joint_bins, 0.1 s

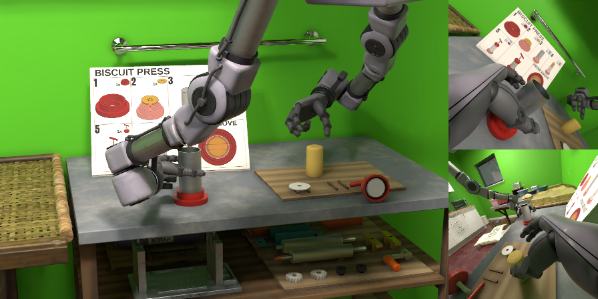R joints 14 36 26 -90 107 97, 303 -384 879, -55 60 -58, 66 74 14, 62, tips 15 8 124, 24 85 125, 5 86 125, -11 40 66, -27 38 59. L joints 21 -4 42 87 -70 -32, 450 -39 843, -37 -91 -17, -93 37 0, 86, tips 15 4 125, 25 -97 126, 5 -97 125, -11 -40 66, -27 -38 60. Torso joints 570. Base. Camera -571 1296 1349, 55 -79 -27, -83 -56 -1

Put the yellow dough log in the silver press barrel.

128 126 125 126 126 125 150 128 132 128 128 126 128 128 126 128 128 128 128 128 128 128 129 128 127 128 128 127 202 128 125 128 128 131 128 128 131 128 128 128 128 128 128 128 128 128 128 128
